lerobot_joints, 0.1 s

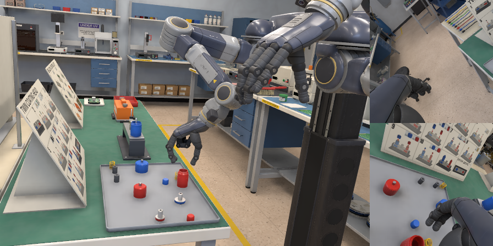R joints -1 97 -120 110 64 -90 147, 376 -33 948, 0 -1 -100, 86 -52 0, 43, tips 15 18 124, 24 76 125, 6 76 125, -10 40 66, -21 39 60. L joints 94 89 -45 112 94 -97 18, 361 382 1226, 0 0 -100, -100 0 0, 96, tips 15 12 123, 21 -106 124, 4 -106 125, -13 -107 122, -28 -104 102. Torso joints 639. Base. Camera 664 867 1314, -29 -92 -26, -96 28 8
{"right_j1.pos": -0.7, "right_j2.pos": 97.2, "right_j3.pos": -120.0, "right_j4.pos": 110.3, "right_j5.pos": 64.3, "right_j6.pos": -90.1, "right_j7.pos": 147.1, "right_grip.pos": 45, "right_thumb_x.pos": 15.0, "right_thumb_y.pos": 17.6, "right_thumb_z.pos": 124.0, "right_index_x.pos": 23.8, "right_index_y.pos": 75.7, "right_index_z.pos": 125.3, "right_middle_x.pos": 6.3, "right_middle_y.pos": 75.5, "right_middle_z.pos": 125.1, "right_ring_x.pos": -9.8, "right_ring_y.pos": 40.2, "right_ring_z.pos": 65.9, "right_little_x.pos": -21.5, "right_little_y.pos": 39.2, "right_little_z.pos": 59.5, "left_j1.pos": 93.8, "left_j2.pos": 89.1, "left_j3.pos": -45.0, "left_j4.pos": 111.8, "left_j5.pos": 94.5, "left_j6.pos": -97.0, "left_j7.pos": 18.2, "left_grip.pos": 100, "left_thumb_x.pos": 15.1, "left_thumb_y.pos": 12.0, "left_thumb_z.pos": 123.1, "left_index_x.pos": 21.1, "left_index_y.pos": -105.7, "left_index_z.pos": 124.2, "left_middle_x.pos": 4.0, "left_middle_y.pos": -106.2, "left_middle_z.pos": 125.3, "left_ring_x.pos": -12.5, "left_ring_y.pos": -106.9, "left_ring_z.pos": 121.5, "left_little_x.pos": -28.1, "left_little_y.pos": -104.4, "left_little_z.pos": 102.2, "t1.pos": 639.4, "forward.pos": 0.0, "left.pos": 0.0, "turn_left.pos": 0.0}

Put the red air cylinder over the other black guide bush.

{"right_j1.pos": -1.2, "right_j2.pos": 96.6, "right_j3.pos": -120.4, "right_j4.pos": 110.1, "right_j5.pos": 63.4, "right_j6.pos": -89.8, "right_j7.pos": 147.1, "right_grip.pos": 45, "right_thumb_x.pos": 15.2, "right_thumb_y.pos": 17.4, "right_thumb_z.pos": 124.0, "right_index_x.pos": 23.7, "right_index_y.pos": 75.8, "right_index_z.pos": 125.3, "right_middle_x.pos": 6.3, "right_middle_y.pos": 75.6, "right_middle_z.pos": 125.0, "right_ring_x.pos": -9.9, "right_ring_y.pos": 40.2, "right_ring_z.pos": 66.6, "right_little_x.pos": -21.3, "right_little_y.pos": 39.3, "right_little_z.pos": 59.5, "left_j1.pos": 93.8, "left_j2.pos": 89.1, "left_j3.pos": -45.0, "left_j4.pos": 111.8, "left_j5.pos": 94.5, "left_j6.pos": -96.9, "left_j7.pos": 18.3, "left_grip.pos": 100, "left_thumb_x.pos": 15.1, "left_thumb_y.pos": 12.0, "left_thumb_z.pos": 123.1, "left_index_x.pos": 21.1, "left_index_y.pos": -105.7, "left_index_z.pos": 124.2, "left_middle_x.pos": 4.0, "left_middle_y.pos": -106.2, "left_middle_z.pos": 125.3, "left_ring_x.pos": -12.5, "left_ring_y.pos": -106.9, "left_ring_z.pos": 121.5, "left_little_x.pos": -28.1, "left_little_y.pos": -104.4, "left_little_z.pos": 102.2, "t1.pos": 639.4, "forward.pos": 0.1, "left.pos": 0.0, "turn_left.pos": 0.0}
